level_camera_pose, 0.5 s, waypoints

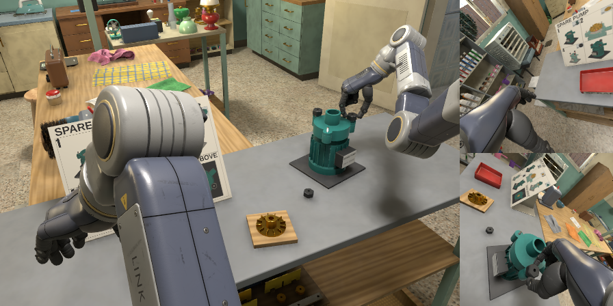R 341 484 965, 0 100 1, -99 0 16, 15, tips 16 27 124, 15 67 125, 7 45 63, -10 42 56, -22 42 51. L -163 338 307, 0 100 0, 89 0 -45, 96, tips 15 12 123, 21 -106 124, 4 -106 125, -13 -107 122, -28 -104 102. Base. Camera 667, -2 53 85, 100 4 0
R585621491500600501401500516015t500500500i500500500m500500500r500500500l500500500 L459584327500600500589500455096t500500500i500500500m500500500r500500500l500500500 B500500500

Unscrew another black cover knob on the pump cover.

R585620491500600500469500595018t500498500i500501500m500499508r500499504l500499503
